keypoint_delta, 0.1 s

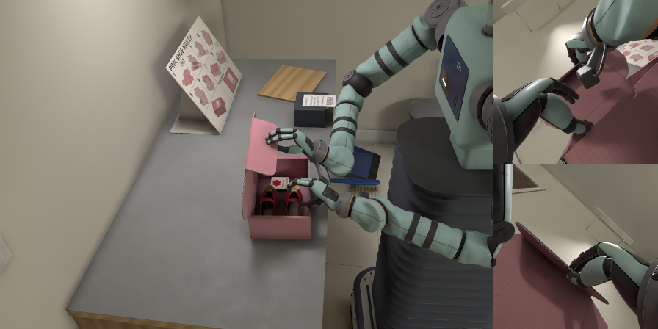R 3 721 930, -100 9 3, -9 -100 1, 2, tips 13 35 103, 18 49 106, 4 50 107. L 65 823 838, -75 56 36, 51 83 -24, 49, tips 13 -8 105, 17 -70 106, 4 -69 105. Base. Camera 937, -5 64 76, 100 8 0

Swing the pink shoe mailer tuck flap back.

R523474502510538497502531497t500499500i500501500m500502500 L499501500495494502503506498t499497500i500505500m500505500 B500500500
